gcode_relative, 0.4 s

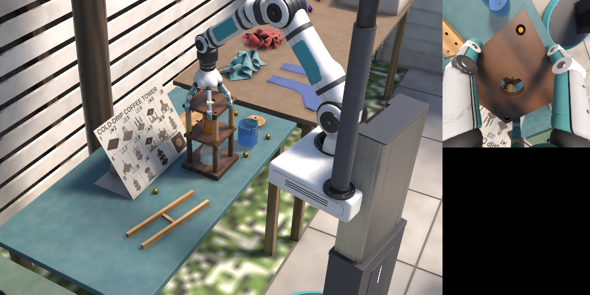R 641 -42 295, 0 0 -100, -18 98 0, 158, tips 0 -94 144, 81 -27 147, 48 68 148, -49 68 148, -81 -27 147. Base. Camera -612 1318 1438, 53 -61 -59, -75 -66 0

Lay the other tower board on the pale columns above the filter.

G91 G1 X0.3 Y-0.3 Z-10.5 A0.0 B0.0 C0.0 S142.9
M100 (index) 0.9 -1.0 0.0
